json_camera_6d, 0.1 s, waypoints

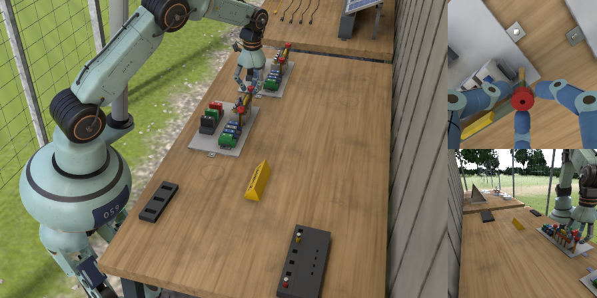R 94 -216 1678, 1 79 61, 99 -7 8, 31, tips 0 -23 147, 20 12 147, -20 11 147. Base. Camera 935, 0 -80 -60
{"arm": {"position": [0.094, -0.216, 1.678], "rotation": [-0.109, -0.603, 0.790, 0.994, -0.075, 0.080], "gripper": 0.031, "thumb": [0.000, -0.023, 0.147], "index": [0.020, 0.012, 0.147], "middle": [-0.020, 0.011, 0.147]}, "base": [0.000, 0.000, 0.000]}

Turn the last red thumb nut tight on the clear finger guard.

{"arm": {"position": [0.094, -0.217, 1.679], "rotation": [-0.563, -0.495, 0.661, 0.826, -0.346, 0.444], "gripper": 0.031, "thumb": [0.000, -0.023, 0.147], "index": [0.019, 0.012, 0.147], "middle": [-0.020, 0.012, 0.147]}, "base": [-0.001, 0.000, 0.000]}
